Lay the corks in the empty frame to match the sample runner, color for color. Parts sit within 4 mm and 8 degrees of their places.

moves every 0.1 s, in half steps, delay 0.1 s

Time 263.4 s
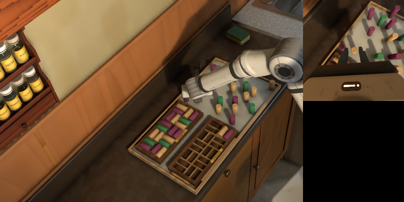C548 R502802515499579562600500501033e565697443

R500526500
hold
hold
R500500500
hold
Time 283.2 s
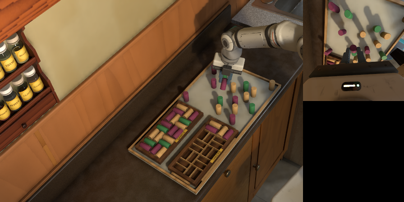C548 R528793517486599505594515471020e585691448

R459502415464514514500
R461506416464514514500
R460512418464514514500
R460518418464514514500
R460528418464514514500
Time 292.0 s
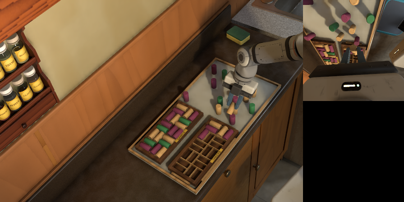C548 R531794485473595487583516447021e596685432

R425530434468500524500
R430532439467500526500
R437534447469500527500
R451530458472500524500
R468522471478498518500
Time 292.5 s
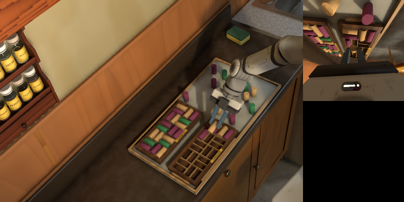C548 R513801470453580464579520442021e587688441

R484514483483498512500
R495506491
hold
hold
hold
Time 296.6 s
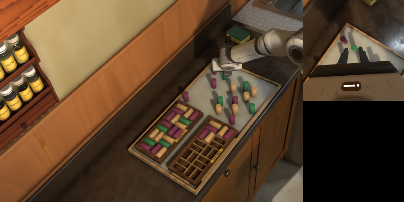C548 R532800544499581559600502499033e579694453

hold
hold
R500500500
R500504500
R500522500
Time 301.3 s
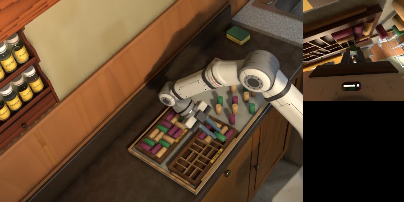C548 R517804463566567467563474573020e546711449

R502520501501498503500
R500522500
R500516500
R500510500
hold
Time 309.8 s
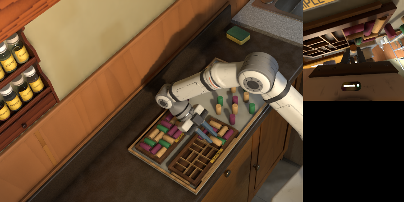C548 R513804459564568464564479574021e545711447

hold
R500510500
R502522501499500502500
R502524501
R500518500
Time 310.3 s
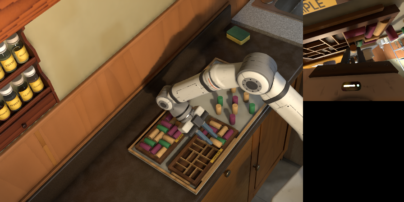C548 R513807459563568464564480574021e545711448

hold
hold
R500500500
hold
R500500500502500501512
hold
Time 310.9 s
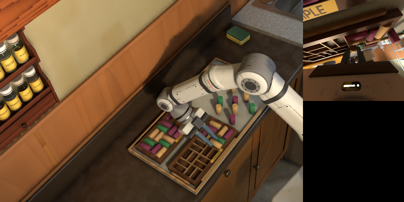C548 R513808459563569464564480574021e544712448

hold
hold
R500496500
R502478501507502504500
R504458506513506509500
R505446522522510515500
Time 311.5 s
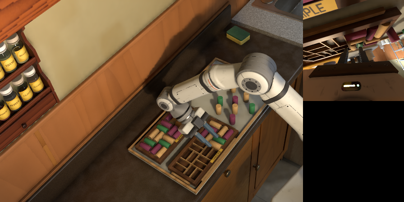C548 R513807459562570465565479573033e545711447

R507450544529512519500
R507468568531514518500
R510486585531514518500
R510500594532514520500
R511502597532512520500
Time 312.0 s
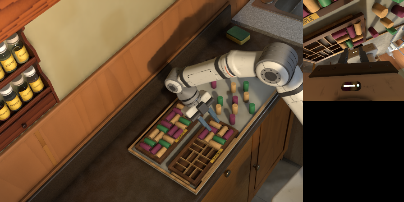C548 R515797472548585478576473560033e558701445

R511500595532512520500
R511502597533514519500
R511502597533514519500
R509502596532514520500
R508502597532512520500
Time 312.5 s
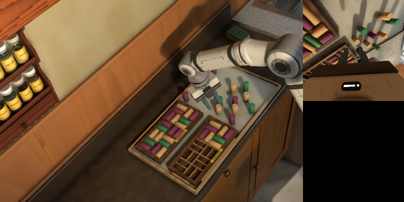C548 R517798496531595499587473542033e566698448

R510502598533512519500
R510502598533514519500
R508502597532514520500
R508502597532514520500
R509504596532514520500
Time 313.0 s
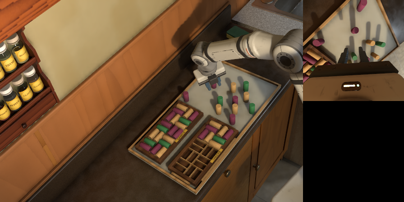C548 R520799521515596524595479524033e571697452

R508504597533514519500
R508504597533512519500
R507504590535512519500
R507506577532512520500
R503506553527512518500
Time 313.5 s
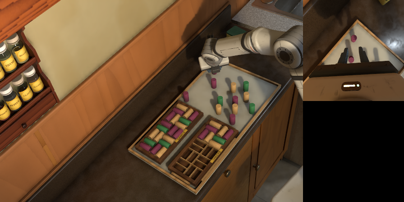C548 R522800546504587549599491508033e572699458

R501506534521508512500
R499504515513504506500
hold
hold
hold
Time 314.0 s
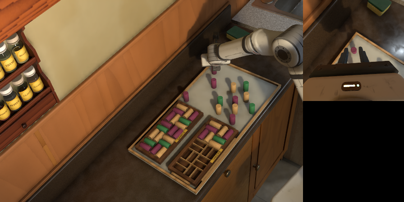C548 R522801554499579562600500501033e572700460

R500522500
R500542500
R500542500
R500524500
R501510498
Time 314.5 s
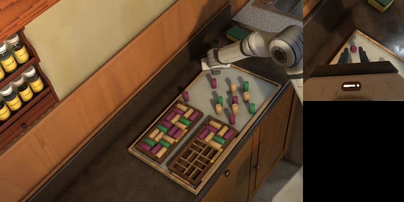C548 R522807554499579562600500501033e570702462

R500504500
hold
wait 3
R500500500500500500483
hold
hold
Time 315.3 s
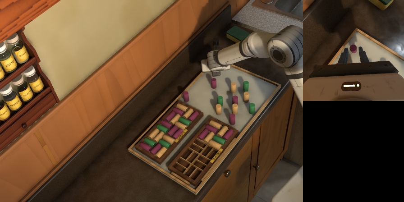C548 R522809554499579562600500501033e569703463

hold
hold
hold
R501486498496502503500
R500462496489506504494
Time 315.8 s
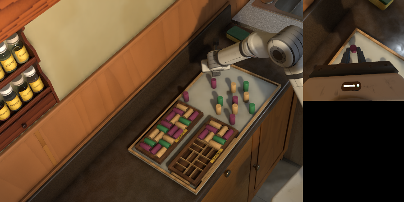C548 R522809554499579562600500501021e569703463

R500442482479510506500
R497434461471512510500
R492446434465514512500
R490466411463516511500
R488486396463516511500
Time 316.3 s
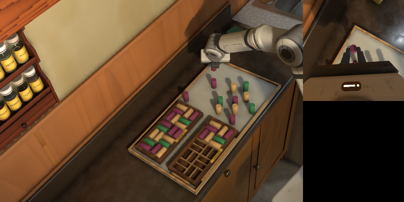C548 R522796547499589546599506492021e575698457

R488496392463516511500
R491498391463516513500
R489500390463516513500
R488500392463516511500
R490498393463516511500
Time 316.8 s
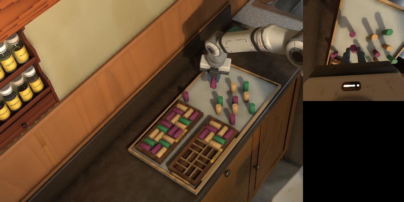C548 R519794520493598517596511475021e579693449

R490498393463516511500
R491498391463516511500
R491502391463516511500
R492504394463516511500
R492510394463516511500
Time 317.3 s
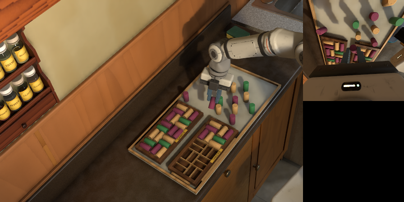C548 R516793492483598488591510459021e583690442

R492518394463516511500
R492526394463516511500
R491530395463516511500
R491532400463516511500
R493534410463516511500
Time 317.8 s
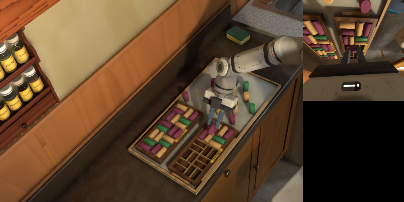C548 R513797466470587461583504445021e585688439

R496530431466514510500
R498522454473512509500
R499514475482508505500
R501506489
R502502496
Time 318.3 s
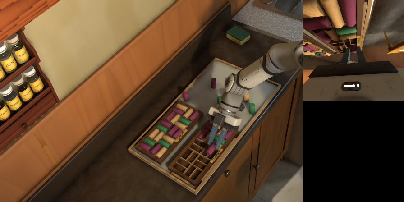C548 R512803450458572445576496436021e582690441

R503500499500500500500
hold
hold
R500518500501500498500
R501534498
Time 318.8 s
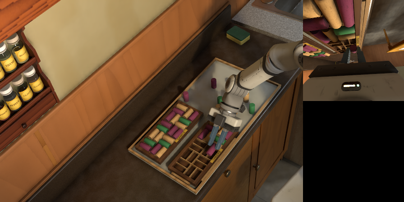C548 R512803449458572445576495435021e581690442

R501534498501500498500
R500520500
R500508500
hold
hold
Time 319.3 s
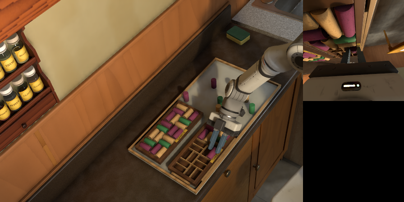C548 R512809449459573445576494435021e578692445

hold
R500500500500500500512
hold
hold
hold
R500486500504500497500
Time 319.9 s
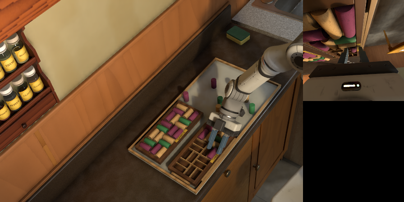C548 R512810449459573445576494435033e578692445

R502464501511502492500
R505446504519502485500
R508442511524502478500
R512454521527502473500
R516474530528504474500
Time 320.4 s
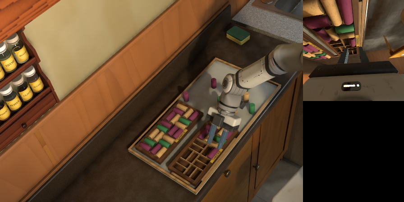C548 R513801450466582454575494434033e585688435

R520492537528504474500
R521502539528504474500
R521504539529502472500
R524504538529502472500
R524502538529502472500
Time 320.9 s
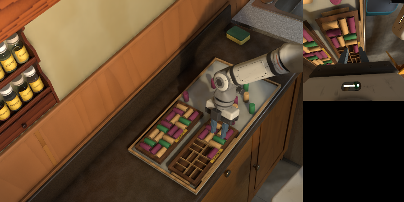C548 R518798459486597478572494431033e589686431

R523502540528504474500
R523504540528504474500
R524504538529504472500
R524504538529502472500
R523502540529502472500
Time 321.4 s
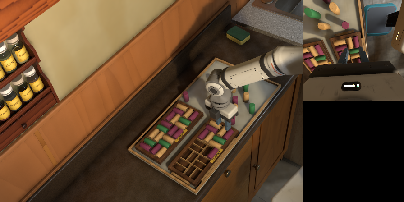C548 R524799469510599503569495427033e585687430

R524504541528502474500
R524504541528504474500
R524506536529504472500
R519506534529502472500
R515506528526502475500
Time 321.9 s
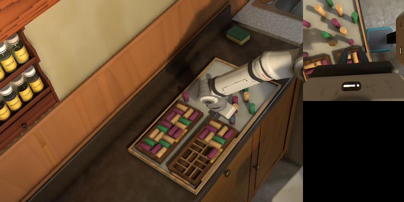C548 R530800480534590527566498425033e577689432

R511506519521502479500
R508504511515502487500
hold
hold
hold
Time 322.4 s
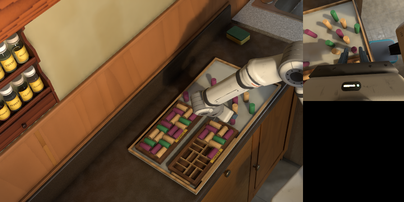C548 R532801484547579540565500424033e569692434

hold
R503522499
R504540500
R504542500
R502526501
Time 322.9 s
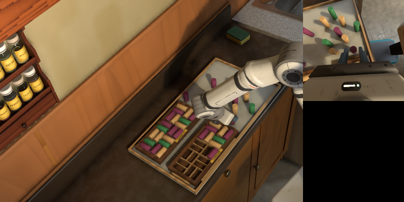C548 R533806484547579540565500424033e567693435

R501512498
hold
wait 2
R500498500500500500483
hold
hold
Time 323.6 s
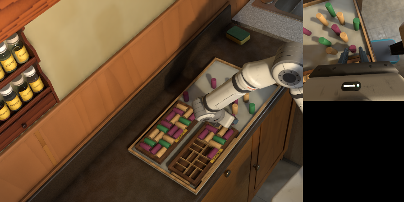C548 R533808484547579540565500424033e565695436

R500500500
hold
hold
R500496500498500499500
R500476500493500505494
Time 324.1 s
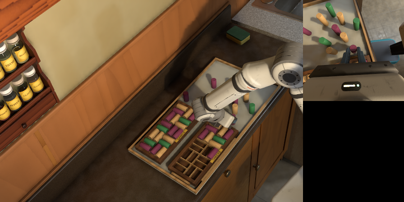C548 R533808484547579540565500424021e565695436

R497452496486500511500
R494436490478500518500
R486438482474500521500
R477456475471500523500
R473476469469500523500
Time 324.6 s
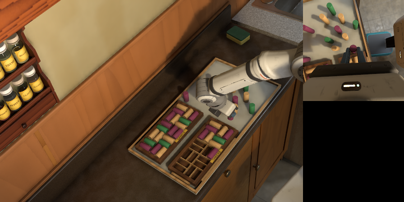C548 R531796481536590526565496424021e577689433

R470492465469502523500
R470496465468502524500
R471496464470500525500
R470496465470500525500
R470498465469500523500
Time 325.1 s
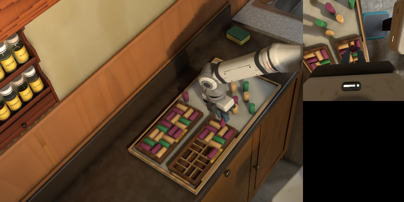C548 R523794473515599500566490426021e583688432

R470498465469502523500
R472500466468502524500
R473502464470502525500
R472512466470500525500
R470518465471500523500
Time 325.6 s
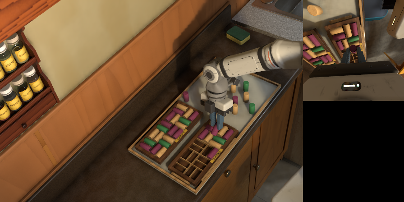C548 R516794464494596473568484429021e584688434

R470524465469500523500
R472528466468500524500
R477530471468502524500
R478528476471502523500
R484522483476502522500
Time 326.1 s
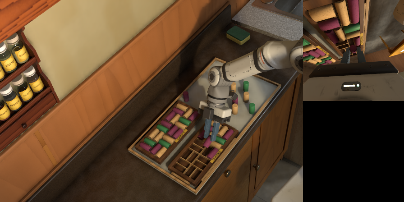C548 R509801455475582448571479433021e579690441

R490514488481500515500
R498506495489500508500
hold
R500500500
hold
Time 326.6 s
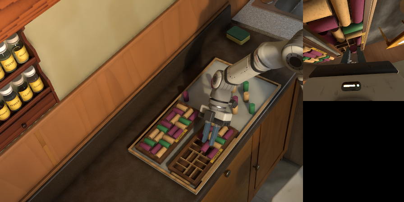C548 R507803453467573440573479435021e575693446

R500502500
R501514498
R501526498501498498500
R498528499
R498520499
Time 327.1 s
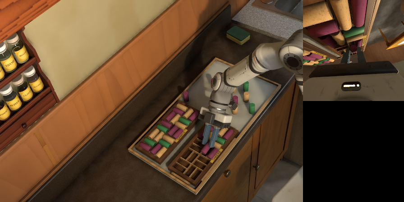C548 R507807453469573440574479436021e574694447

hold
R502502501
hold
hold
R500500500500500500512
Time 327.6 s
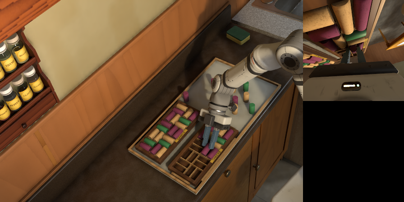C548 R507809453469573440574479436021e572695449

hold
hold
hold
R500496500502500501500
R500476500508498497500
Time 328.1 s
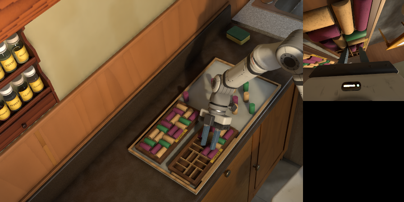C548 R507809453469573440574479436033e572695449

R503456504516494495500
R505446518524488492500
R507450537529486490500
R508468557534486490500
R510488570534486490500
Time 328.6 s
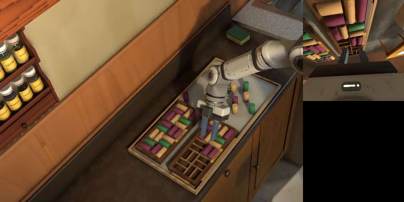C548 R508798458478585452578486439033e578691441

R513500578535484488500
R511502581535484488500
R511502581535484488500
R514502580535486488500
R514504580535486488500
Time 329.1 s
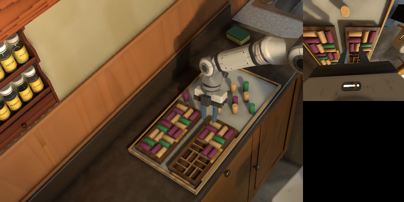C548 R511798479492597478585495447033e578691442

R514502580534486490500
R513502582534484490500
R513502582535484488500
R514504580535484488500
R512502580535486488500
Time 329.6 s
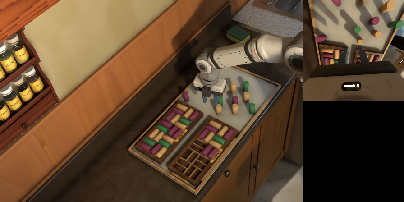C548 R514798500502600508591501459033e576692444

R514502580535486488500
R513502582537484489500
R515504583537484489500
R516506581535486488500
R515508574535486488500
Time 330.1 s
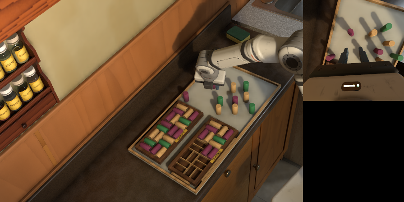C548 R518799521509592538596502472033e573694447

R511508563534486490500
R507506544529486492500
R504504529521490493500
R503502513513494495500
hold
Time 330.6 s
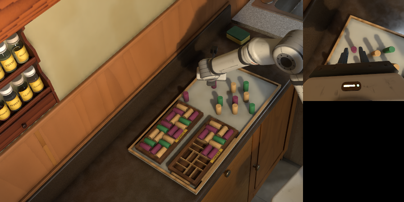C548 R520801533510579560599500483033e570697450

hold
hold
R502524501
R502544501
R502544501498502499500
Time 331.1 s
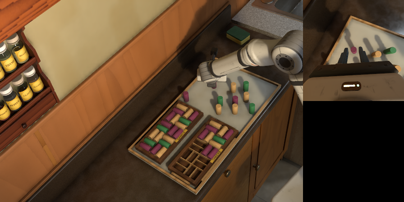C548 R520804534510578561599500484033e569697451

R500526500
R501510498
hold
R500500500
hold
R500500500500500500483
hold
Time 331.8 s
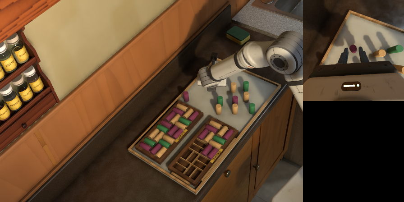C548 R520809534511579561599500483033e566699453

hold
hold
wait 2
R500496500500498500494
R499476497493496496500
R499452493486492493500
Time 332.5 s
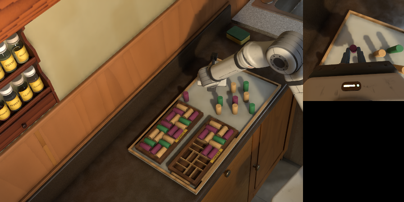C548 R520809534511579561599500483021e566699453

R496436480477488489500
R493436465471486486500
R486456446468484484500
R482478433469482482500
R481492426469482482500
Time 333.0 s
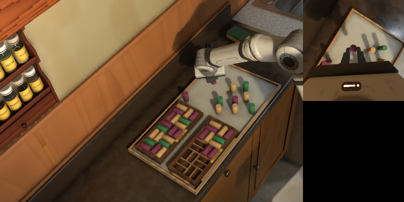C548 R519795527513588545599488495021e572695449

R479496425469484482500
R478498427467484481500
R480500428467484481500
R480498428468484484500
R481496426468484484500
